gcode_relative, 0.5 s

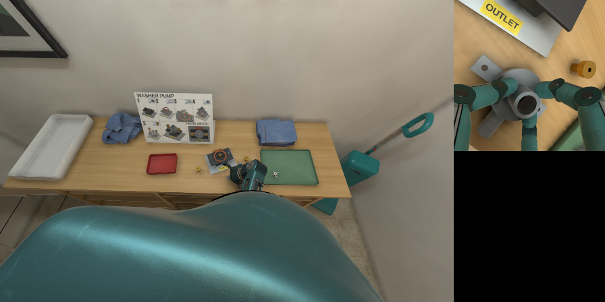R 436 114 47, 42 15 -89, 69 -69 21, 27, tips 0 -25 152, 14 8 150, -22 13 152. Base. Camera 91 28 885, 46 21 -87, 41 -91 0

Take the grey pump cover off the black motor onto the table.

G91 G1 X0.0 Y0.1 Z3.6 A0.0 B0.0 C0.0 S47.3
M100 (thumb) 0.0 -8.4 0.5
M100 (index) 13.1 6.8 2.3
M100 (middle) -7.3 4.9 0.6
